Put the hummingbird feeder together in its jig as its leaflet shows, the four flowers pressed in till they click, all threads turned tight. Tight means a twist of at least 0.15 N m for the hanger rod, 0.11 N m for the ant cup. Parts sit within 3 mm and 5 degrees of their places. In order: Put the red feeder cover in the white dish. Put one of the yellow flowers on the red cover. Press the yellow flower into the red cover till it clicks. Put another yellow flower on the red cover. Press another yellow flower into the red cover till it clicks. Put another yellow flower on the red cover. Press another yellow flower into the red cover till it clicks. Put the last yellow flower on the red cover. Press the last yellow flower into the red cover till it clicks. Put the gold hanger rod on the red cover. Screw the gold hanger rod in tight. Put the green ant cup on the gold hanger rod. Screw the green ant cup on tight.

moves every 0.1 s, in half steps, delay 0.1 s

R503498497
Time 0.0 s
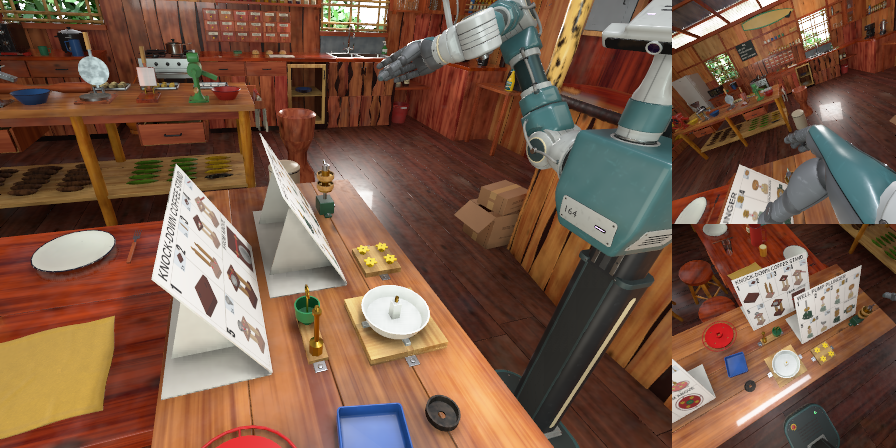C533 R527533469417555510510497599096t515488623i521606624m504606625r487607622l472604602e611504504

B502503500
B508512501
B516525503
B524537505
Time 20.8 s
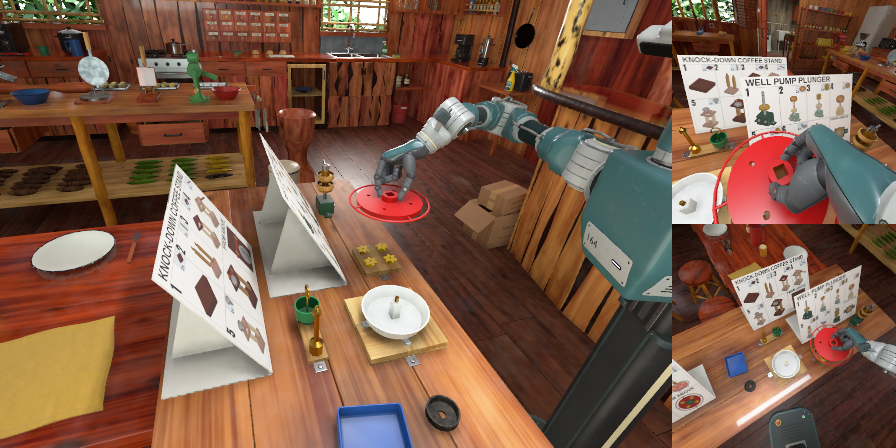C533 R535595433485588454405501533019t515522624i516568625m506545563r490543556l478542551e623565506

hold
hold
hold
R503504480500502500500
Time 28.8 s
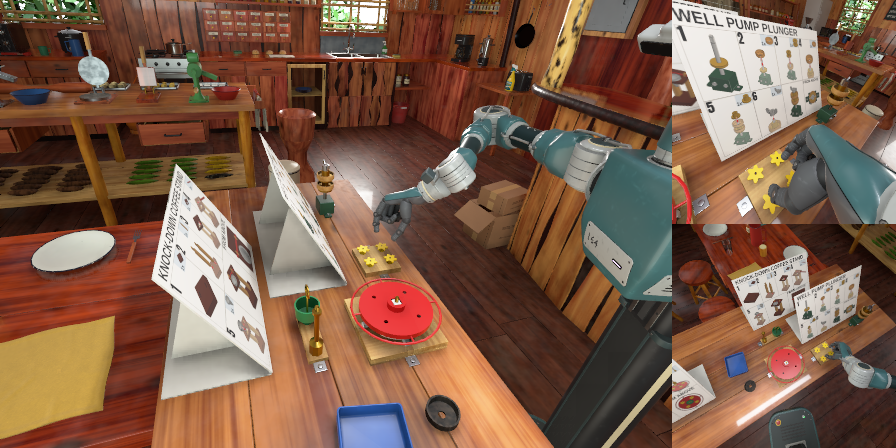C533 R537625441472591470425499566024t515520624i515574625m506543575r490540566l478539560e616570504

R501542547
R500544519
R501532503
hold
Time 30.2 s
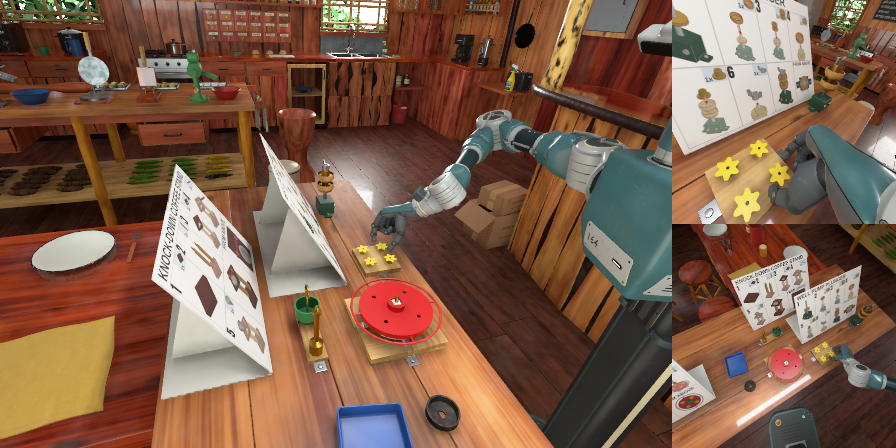C533 R538641448471592473428497569024t515520624i515574625m506543575r490540566l478539560e620575505

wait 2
Rt500503500i500498500
Rt500505500i500496500
hold
Rt500504500i500496500
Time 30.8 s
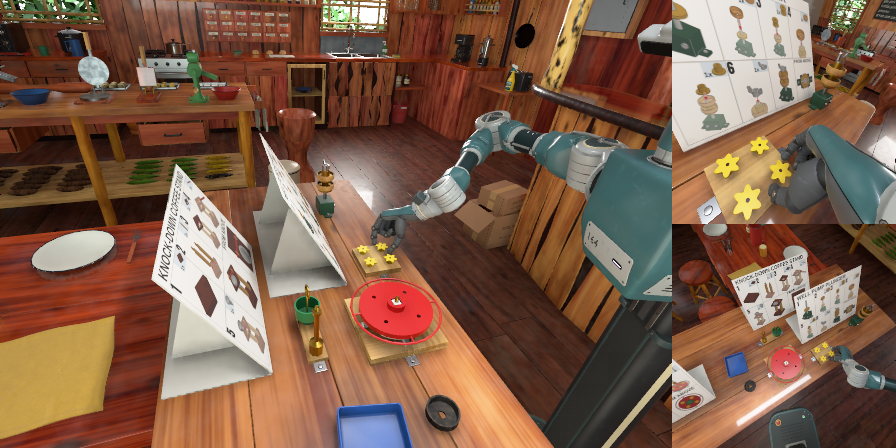C533 R538642448471592473428497569021t515522624i515572625m506543575r490540566l478539560e620575505

Rt500503500i500496500
Rt500503500
Rt500499500i499500500
Rt500504499i500496499m500500499r500500499l501500499
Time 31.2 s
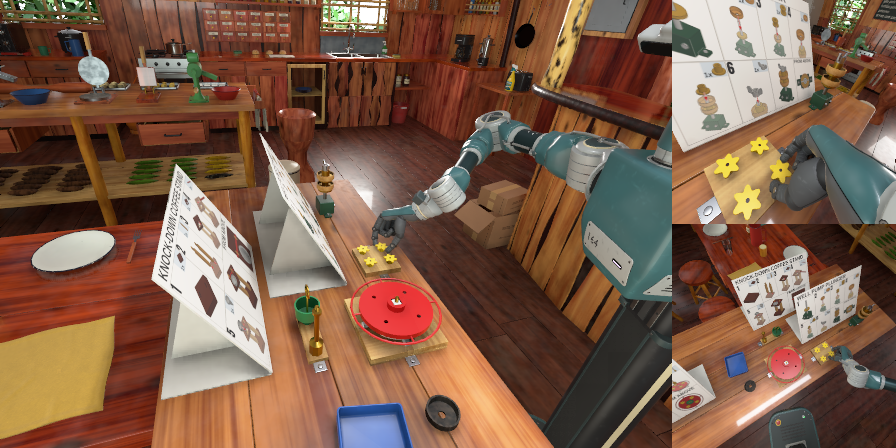C533 R538642448471592473428497569016t515525624i515569625m506543575r490540566l478539560e620575505

Rt500508498i501491498m500500497r500500497l501500497
Rt500511498i501489498
Rm500500497r500500497
Rt501511498i501490498m500500497r500500497l500500498
Rm500500497l500500498
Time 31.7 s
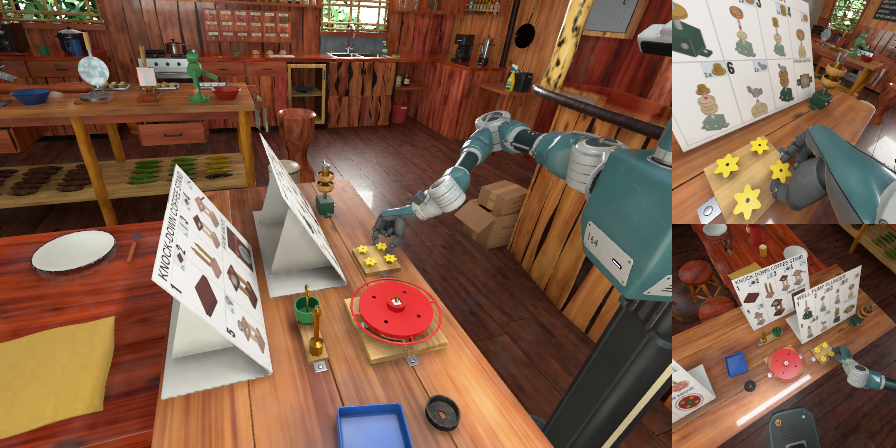C533 R538642448471592473428497569014t515526624i515568625m506543571r490540563l479539557e620575505

Rm500500497r500500497l501500498
Rm500500497r500500497l501501498
hold
Rm500500497r500501497l500500498
R503496499m500500497l500500498
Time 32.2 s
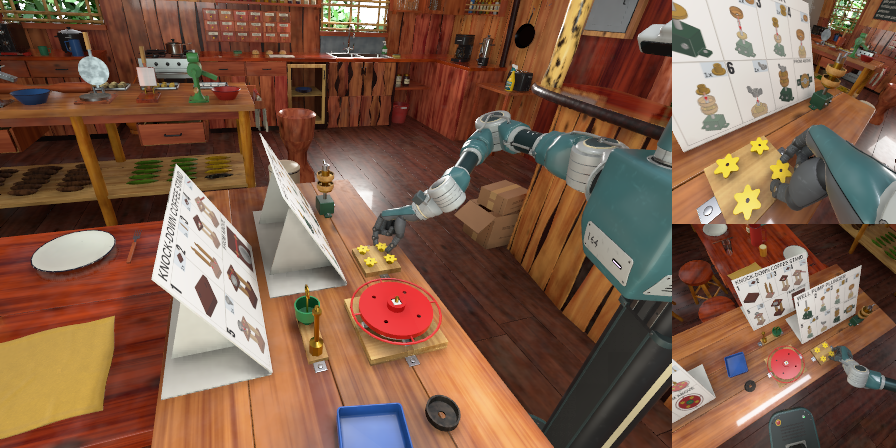C533 R538642448471592473428497569014t515526624i515568625m506544566r491540559l479540553e620575505

R503482499
R501462498
R501442496m500501499r499501499l500501499
R502428494
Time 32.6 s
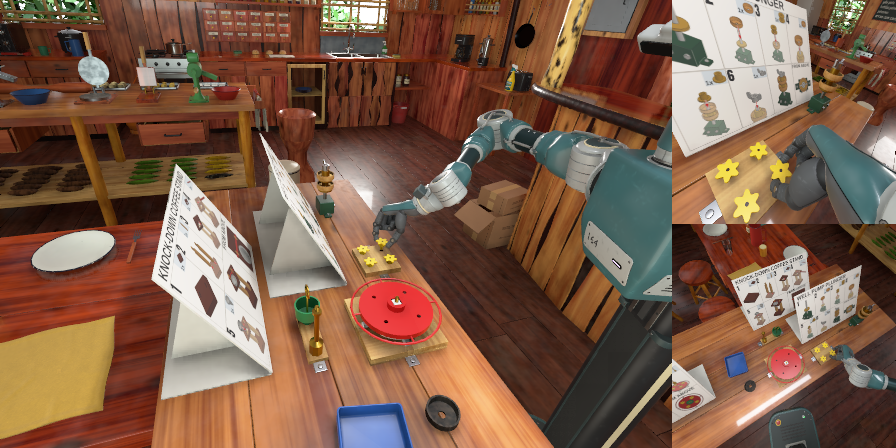C533 R538635448471592473428497569015t515526624i515568625m506544564r490541557l479541552e622573506

R502416482e499474502
R501416465i502489497m500501499r500502499e478472497
R498444432
R495480401
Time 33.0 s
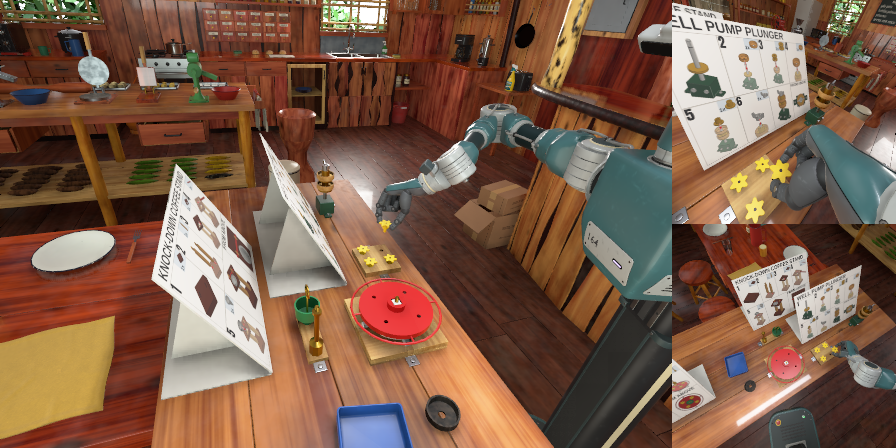C533 R538620443471592473428497569015t515526624i515568625m506545563r490543556l478541551e620569506

R493496388
R496500387
R498500387
R499500388e396500419
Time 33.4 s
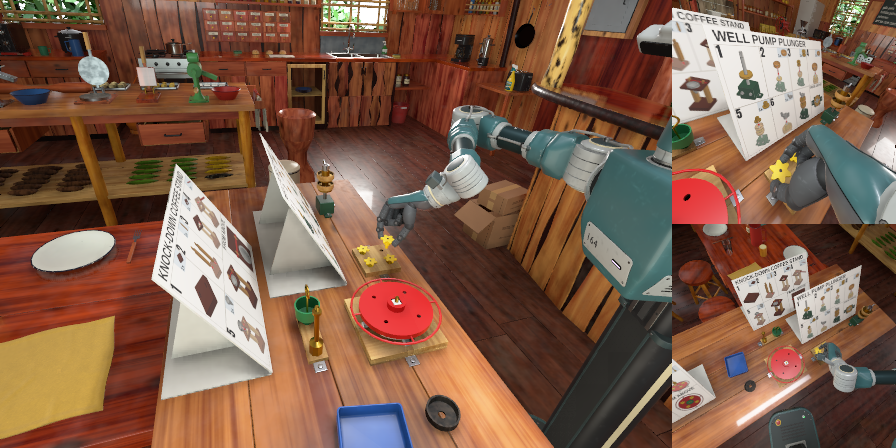C533 R536619420471592474428497569015t515526624i516567625m506545562r490543556l478541551e596569495

R498500387e403498411
R498500387498498499500
R498498387
R497500389
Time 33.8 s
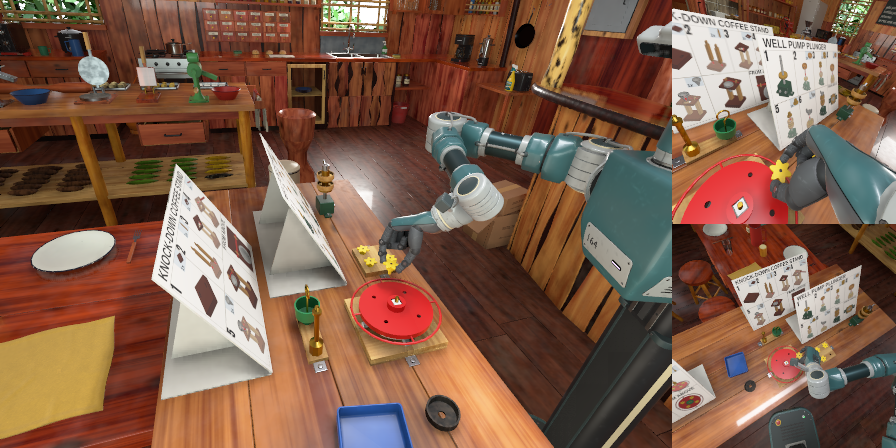C533 R535619396471592473427497569015t515526624i516567625m506545562r490543556l478541551e575570476

R497506396
R498512411
R500526443500500500500
R502534475
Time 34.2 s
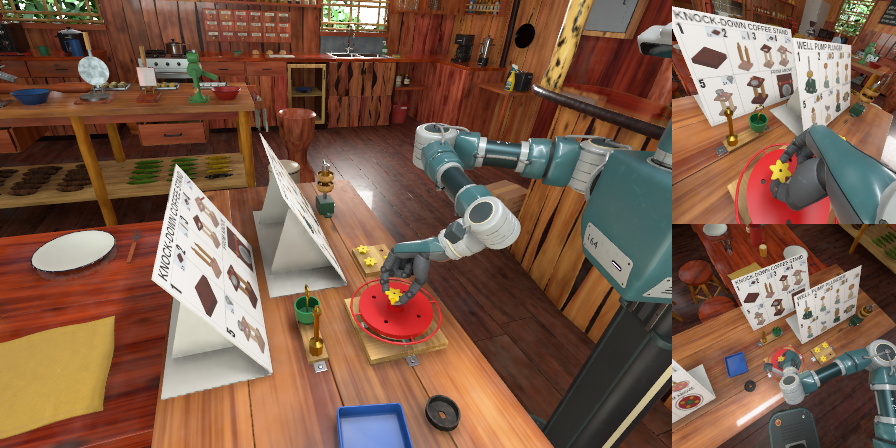C533 R534621375471592473427497569015t515526624i516567625m506545562r490543556l478541551e563572454

R503524492
hold
hold
hold
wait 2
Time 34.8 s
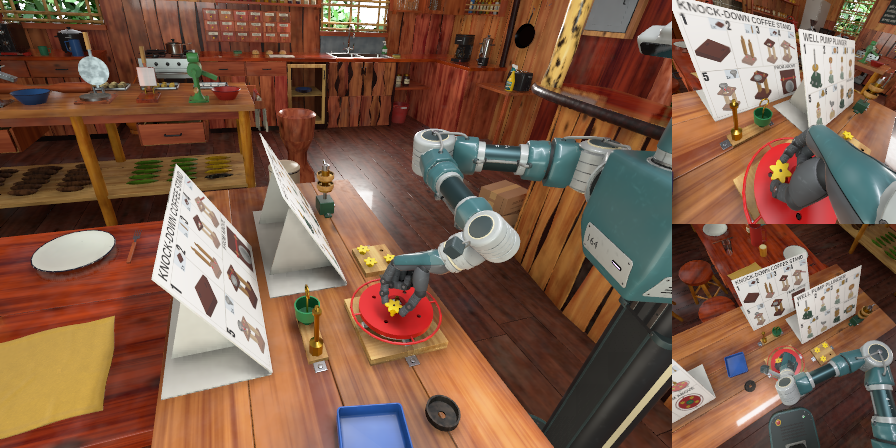C533 R534625374471592473427497569015t515526624i516567625m506545562r490543556l478541551e562574451

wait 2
Rt502512497l500501500
R497500497
R494502494
R492502493
R492502493
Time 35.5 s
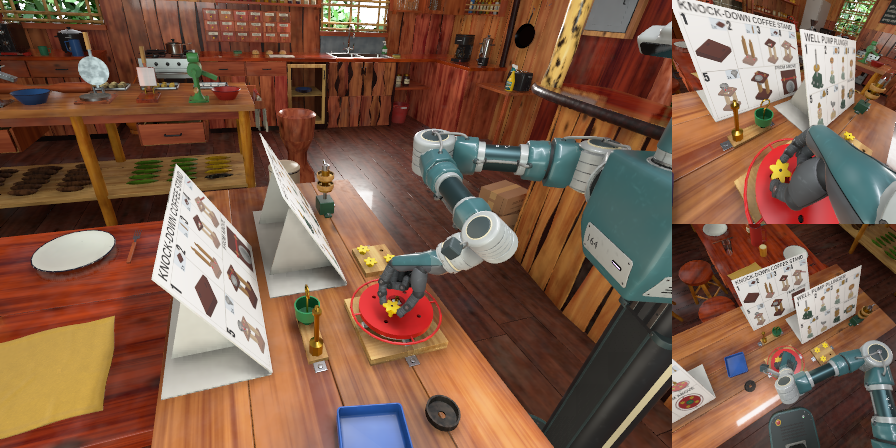C533 R533626373471592473427497569015t516526624i516568625m506545562r490543556l478542551e561574450

R494504494
R496506492
R497506495
R499506497
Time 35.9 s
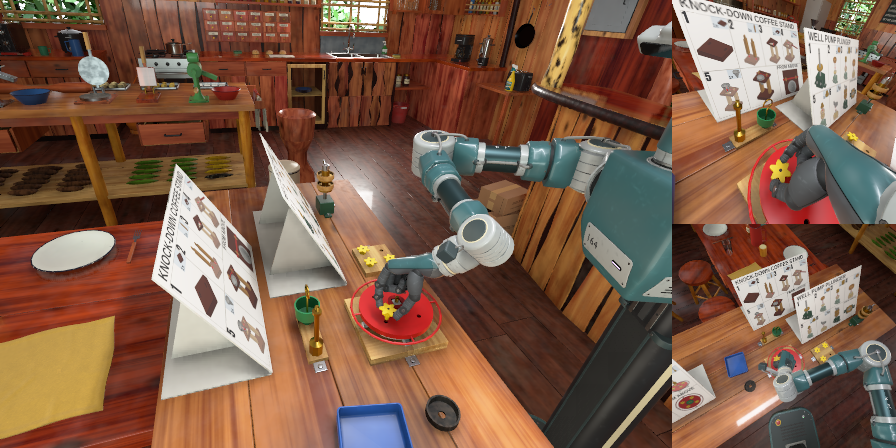C533 R531627372471592473427497569015t516526624i516568625m506545562r490543556l478542551e561575449

R501506498
R503506499e493442489
R503506497
R501502498
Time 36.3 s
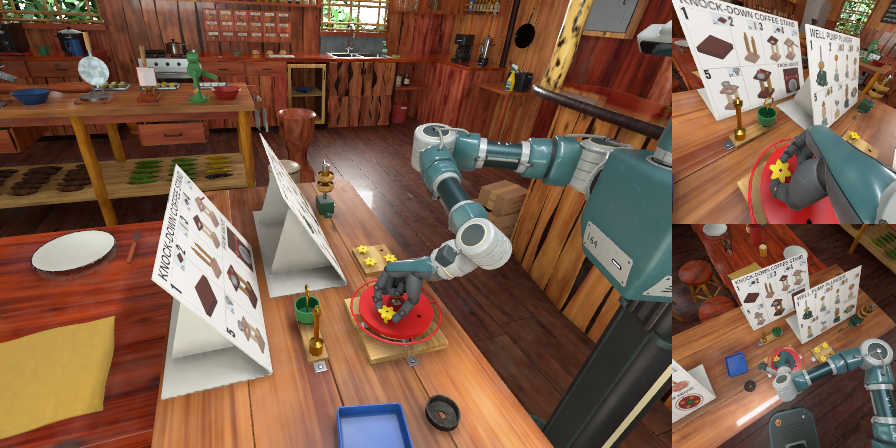C533 R531628372470592473427497569015t516526624i516568625m506545562r490543556l478542551e560568448

R503508499
R503506499
R503508499
R503508499
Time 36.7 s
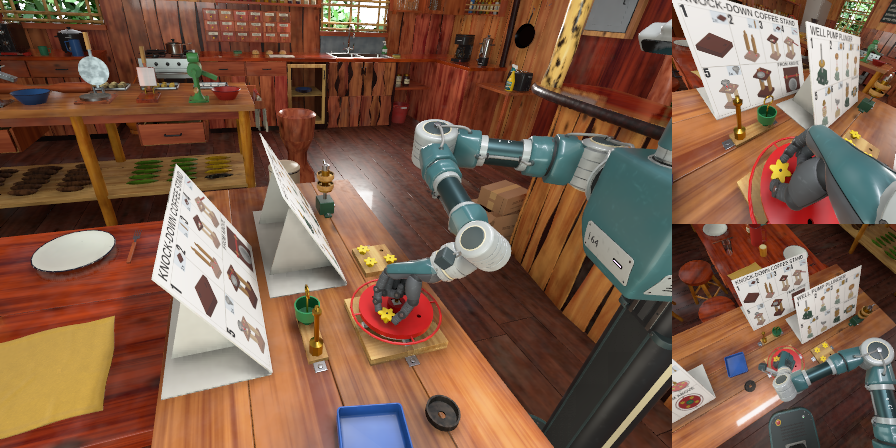C533 R531630372471592473427497569015t516526624i516568625m506545562r490543556l478542551e560569448

R503510499
R501510498
hold
R503500499
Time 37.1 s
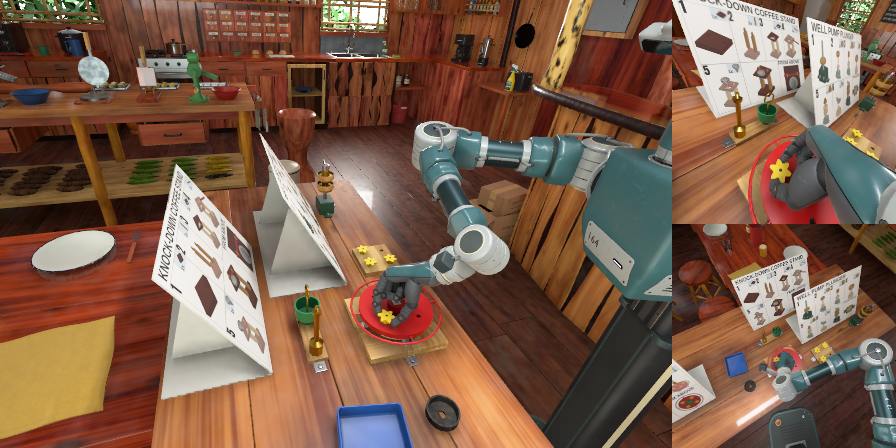C533 R531631372471592473427497569015t516526624i516568625m506545562r490543556l478542551e560570448

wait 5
Rt500509498i501491498
R501498496t500504499i500496499
Rt500499500i500501500
Rt500499500i500501500
R503496499t500498500i500502500
R503492499
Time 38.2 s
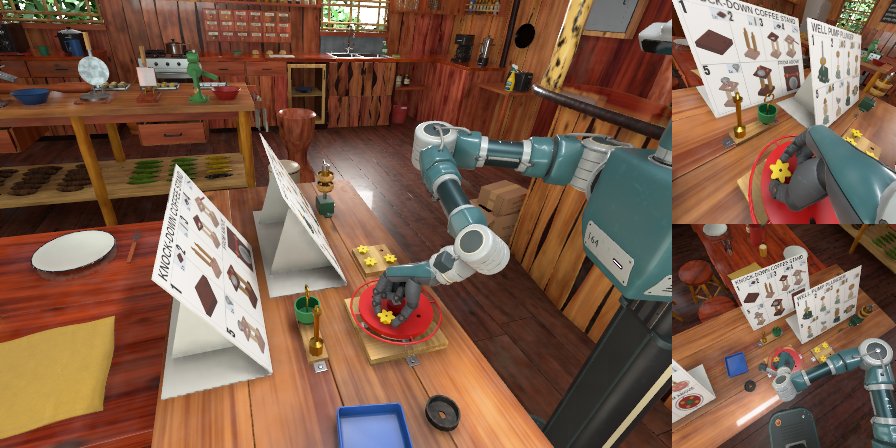C533 R531631372471592473427497569018t516524624i516569625m506545562r490543556l478542551e560569448

R500490500
R500488500t500499500m500499502r500499502l500499501
R500488500t499501500i499499500m500498512r500497510l501497509
R501488498t499505500i500496500r500497510
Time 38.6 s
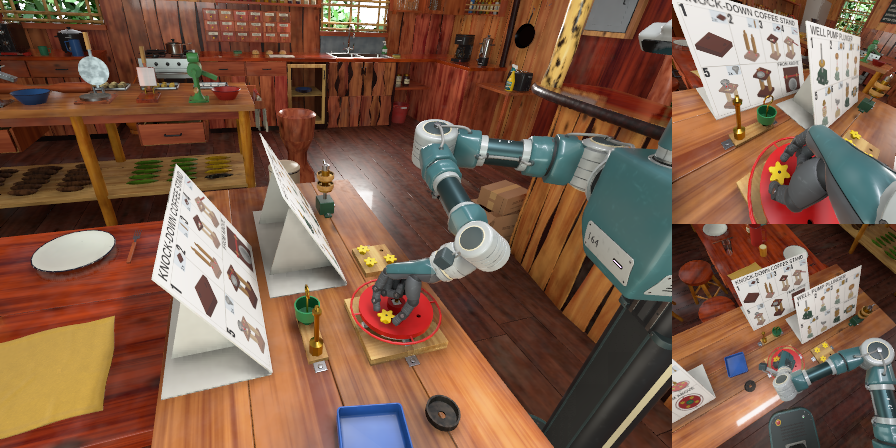C533 R531629373471592473427497569019t516523624i516570625m506545563r490543556l478542551e561568448

R501488498i500496500
Ri500496500
R502496501t500504500i500496500
Ri500496500
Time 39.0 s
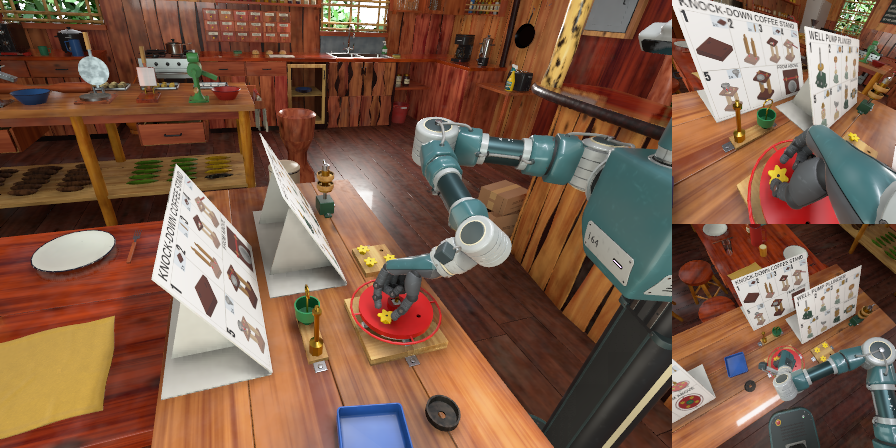C533 R530627373471592473427497569012t515528624i515566625m507543574r490540566l479539560e561567448

Rt500504500i500496500
R501500496t500503500i500496500
Rt499504500i500495500
R501502498t500504500i501495500
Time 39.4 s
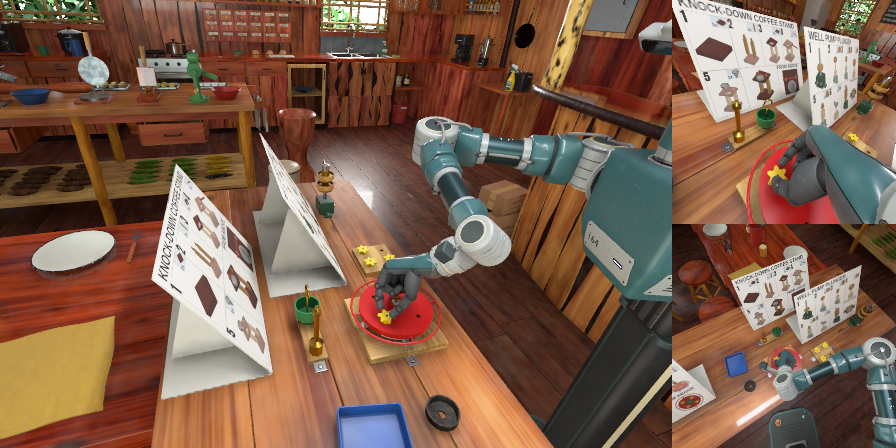C533 R530627373471592473427497569006t515532624i515562625m506543574r490540566l479539560e561567448

R503506499t500504500i501495500
R503508499t500504500i500495500
R503508497t500504500i500495500
R501508498t500504500i501495500
